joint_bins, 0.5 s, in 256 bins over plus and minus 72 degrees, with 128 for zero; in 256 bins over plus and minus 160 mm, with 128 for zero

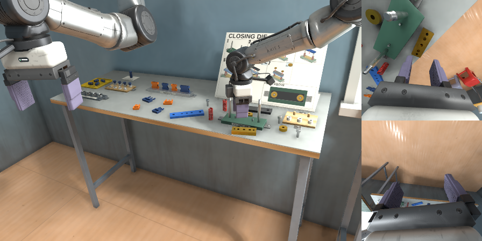R joints 29 -10 16 88 -18 -113 -17, 547 -257 1118, 0 0 -100, 0 -100 0, 94. L joints 42 23 -131 108 20 -65 -140, 128 113 890, 0 0 -100, 99 16 0, 41. Torso joints 643. Base. Camera 968 80 1304, -87 -18 -47, -16 98 -8

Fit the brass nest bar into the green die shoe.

128 128 128 128 128 128 128 255 130 121 119 121 127 134 113 112 128 128 128 128
